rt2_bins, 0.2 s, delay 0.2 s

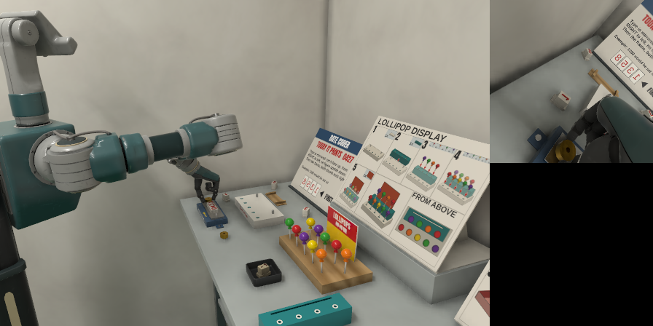R 571 -16 844, 0 0 -100, 94 -33 0, 15, tips 13 26 124, 15 67 125, 6 45 62, -10 42 56, -22 41 51. Base. Camera -280 -936 1377, 72 62 -31, 65 -76 -4

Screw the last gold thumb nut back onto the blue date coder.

0 128 128 128 128 128 128 192 128 128 128 128 128 128 128 128 131 128 128 129 128 127 131 128 128 128
